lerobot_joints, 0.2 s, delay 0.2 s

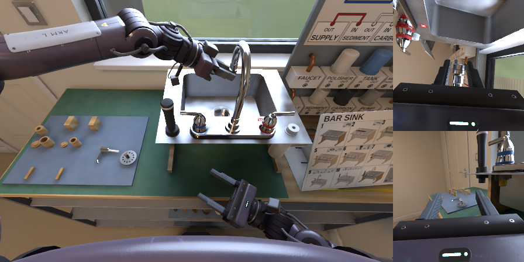R joints -32 59 -35 129 6 33 20, 290 -34 184, 46 86 19, 88 -47 0, 66. L joints 105 30 -103 89 -23 24 -89, 582 -99 339, 17 -84 -52, 98 20 -1, 31. Torso joints 763. Base. Head 0 53. Camera 129 -1 646, 60 0 -80, 0 -100 0
{"right_j1.pos": -31.8, "right_j2.pos": 59.3, "right_j3.pos": -34.6, "right_j4.pos": 129.5, "right_j5.pos": 6.3, "right_j6.pos": 33.5, "right_j7.pos": 20.1, "right_grip.pos": 60, "left_j1.pos": 104.7, "left_j2.pos": 29.6, "left_j3.pos": -103.3, "left_j4.pos": 89.0, "left_j5.pos": -23.1, "left_j6.pos": 23.7, "left_j7.pos": -88.8, "left_grip.pos": 28, "t1.pos": 763.3, "forward.pos": 0.0, "left.pos": 0.0, "turn_left.pos": 0.0, "pan.pos": 0.0, "tilt.pos": 53.0}

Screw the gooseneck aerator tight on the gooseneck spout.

{"right_j1.pos": -31.8, "right_j2.pos": 59.3, "right_j3.pos": -34.6, "right_j4.pos": 129.4, "right_j5.pos": 6.3, "right_j6.pos": 33.5, "right_j7.pos": 20.1, "right_grip.pos": 60, "left_j1.pos": 104.9, "left_j2.pos": 25.3, "left_j3.pos": -104.4, "left_j4.pos": 84.9, "left_j5.pos": -21.7, "left_j6.pos": 24.1, "left_j7.pos": -87.4, "left_grip.pos": 28, "t1.pos": 763.3, "forward.pos": 0.0, "left.pos": 0.0, "turn_left.pos": 0.0, "pan.pos": 0.1, "tilt.pos": 52.9}
